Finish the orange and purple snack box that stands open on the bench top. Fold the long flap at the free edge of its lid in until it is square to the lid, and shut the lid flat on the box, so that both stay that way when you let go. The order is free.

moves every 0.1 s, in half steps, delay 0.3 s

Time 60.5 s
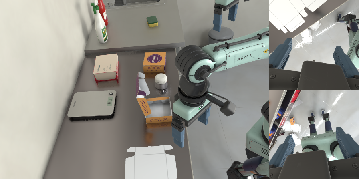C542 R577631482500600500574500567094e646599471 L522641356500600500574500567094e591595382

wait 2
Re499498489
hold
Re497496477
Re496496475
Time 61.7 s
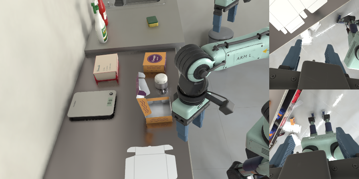C542 R576633481498600501572501569094e646598466 L521641358499600500573500568040e592595382

R450562449514470533500 L442510616504480513500
R451564451514470533500 L443510618504480513500
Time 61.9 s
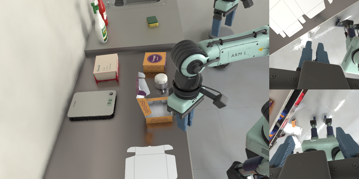C542 R573636478492600503568503573094e649597466 L518641365497600501571502571000e592595382

R451564451514470533500 L441510619506482513500
R451564451514470533500 L441508619506482513500
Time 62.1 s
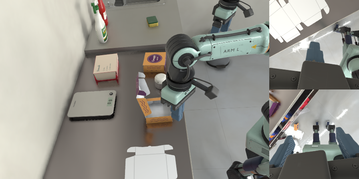C542 R569642474483598506561506579094e652596466 L513642374493600502567504574000e591595382

R452566453514468533500e513496489 L441508619504482513500
R452568453514468533500 L441508619504482513500
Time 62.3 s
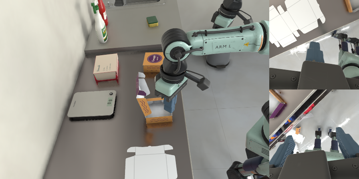C542 R565647470473596508554508584094e655595466 L509643383489599502562505578000e590595383

R453570454513470531500 L443510618505482515500
R456572457513470531500 L443508618507482514500
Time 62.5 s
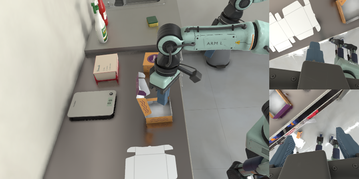C542 R561652467464593510546509588094e657595466 L504644393486599503558506581000e587596383

R456574457513470531500 L443508618507482514500
R457574459514470533500 L441508619504482513500
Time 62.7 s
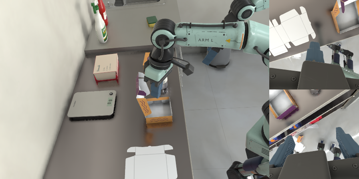C542 R557658463455589510537509593094e657595465 L499644402482598503554507584000e583597384

R457576459514470533500 L440510617504480513500
R459576458514468533500 L441510619504480513500
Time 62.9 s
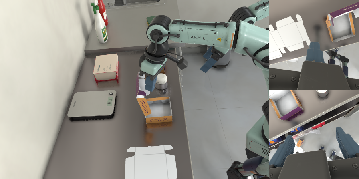C542 R553663459447584509529508596094e657595463 L494645412478597504549508587000e578598385

R462572461513470530500 L446510610504482513500
R470562466511474526500 L454508595504486512500
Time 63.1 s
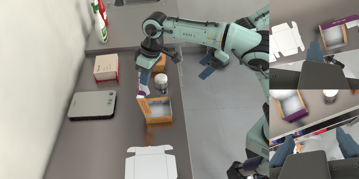C542 R550669456438578508520506598094e655595462 L490646421474597504545508589000e573601386

R479544475507482519500 L466506571504490509500
L480502541
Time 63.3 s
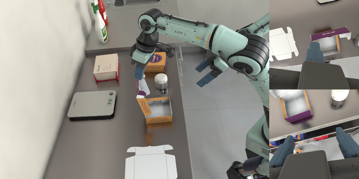C542 R546676453431572505511503599094e652595457 L485646431471596503539509592000e566604389

R495508494501494506500 L492500520502496504500
L498500505
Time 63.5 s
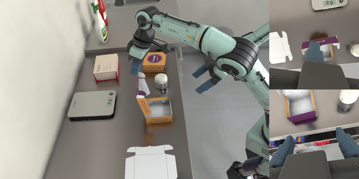C542 R544681450426567502503501600094e648596448 L481647439468595503535509593000e560608393

hold
hold
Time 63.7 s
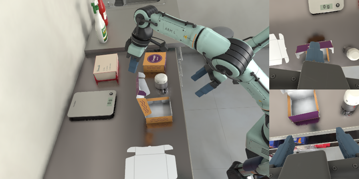C542 R543683449424565500501500600094e646597441 L480647442467594503533509594000e557610396

hold
L500500500
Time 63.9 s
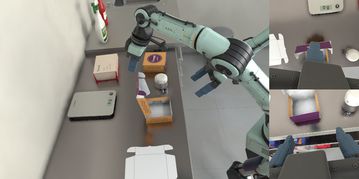C542 R543683449423564499500500600094e645598441 L480647442466594503533509594000e557610396

hold
Re499498507
Re501498515
Re499496521
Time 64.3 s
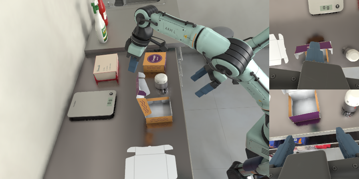C542 R543683449423564499500500600094e645598441 L479647442466594503533509594000e557610396

Re500498522
R500500500500500500460e498498519 L497508499
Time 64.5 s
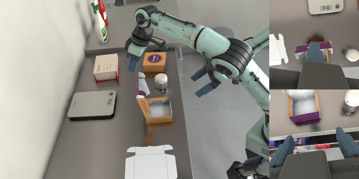C542 R543683449423564499500500600094e645598441 L479647442466594503533509594000e557610396

R497504499500500500460e496500509 L489530496
R494508496500500500460e491504500 L481558494
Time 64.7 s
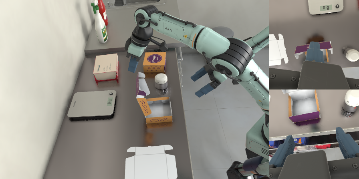C542 R543683449423564500500500600094e645597442 L479647442466594503533509594000e557610396

R490512494500500500460e486506494 L473584491
R487516491500500500466e481508489 L470598488e479518486
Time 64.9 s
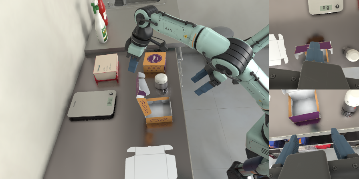C542 R543683449423564499500500600058e645597444 L479648442466594503533509594000e557610396

R486518489e479510486 L468604489
R485520487e477512485 L478594491
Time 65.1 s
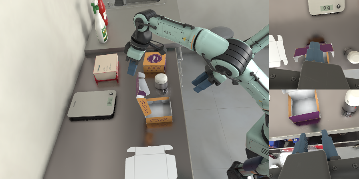C542 R542684448423564500500500600019e645597444 L478653442466594503533509594000e557610396

R485522487e477512485 L511564495502506495500
R483520488e475512486 L547530496503512492500
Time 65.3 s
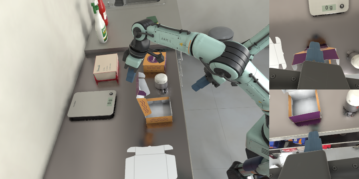C542 R541685448423564500500500600000e643598444 L475661441466594503533509594000e555611395

R483520488e475512486 L574514496503518487500
R485520487e477512485 L589518498502522486500
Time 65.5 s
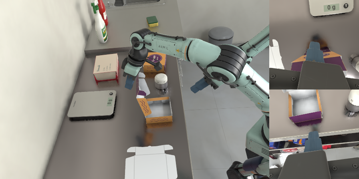C542 R540687447423564500500500600000e641599442 L473669440466594503533509594000e553613394

R485522487e477514485 L589530498502526481500
R483522488e477514485 L584538498501530479500
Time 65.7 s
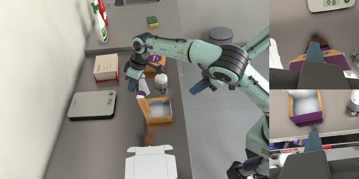C542 R539688446424564500500500600000e639600441 L477671440469595505536507593000e554612393

R483522488e478514487 L575544498502532477500
R483520488e477514489 L566548498504534476500
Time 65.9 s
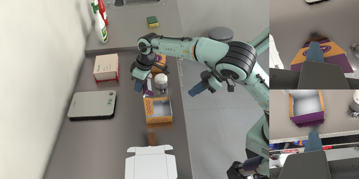C542 R537690445423564500500500600000e637601440 L484672440473596507542505591000e558609390

R486518489e480512492 L557554498504536476500
R487516491e484510495 L548556498504534476500
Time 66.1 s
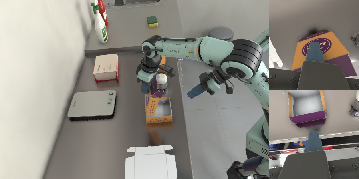C542 R536692444423564500500500600000e635602439 L491675440479597509550502587000e561607389

R490512494e487510496 L538558501502528481500
R493510495e489508496 L527550500502520486500
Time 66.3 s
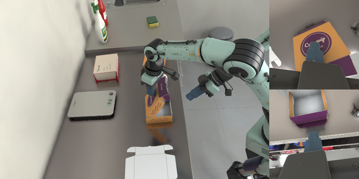C542 R535693443423564500500500600000e633603438 L496679439487598512558498581000e562606388

Re494504496 L516534501
hold
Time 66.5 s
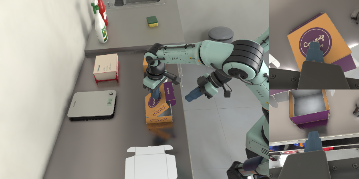C542 R534695442423564500500500600000e632604437 L500684439494599514565494575000e562607388

hold
R500500500502500499500
